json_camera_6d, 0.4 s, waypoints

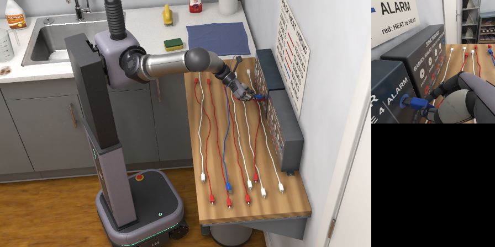R 288 -114 1899, 84 32 44, 4 77 -64, 1, tips 11 30 104, 14 50 106, 5 37 53, -9 36 47. Base. Camera 1328, -5 -73 -68
{"arm": {"position": [0.288, -0.114, 1.899], "rotation": [0.544, -0.553, -0.631, 0.040, 0.768, -0.639], "gripper": 0.001, "thumb": [0.011, 0.030, 0.104], "index": [0.014, 0.050, 0.106], "middle": [0.005, 0.037, 0.053], "ring": [-0.009, 0.036, 0.047]}, "base": [0.000, 0.000, 0.000]}

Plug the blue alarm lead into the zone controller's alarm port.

{"arm": {"position": [0.300, -0.116, 1.900], "rotation": [0.544, -0.554, -0.630, 0.041, 0.768, -0.639], "gripper": 0.001, "thumb": [0.014, 0.046, 0.099], "index": [0.016, 0.034, 0.099], "middle": [0.005, 0.037, 0.054], "ring": [-0.009, 0.035, 0.048]}, "base": [0.000, 0.000, 0.000]}
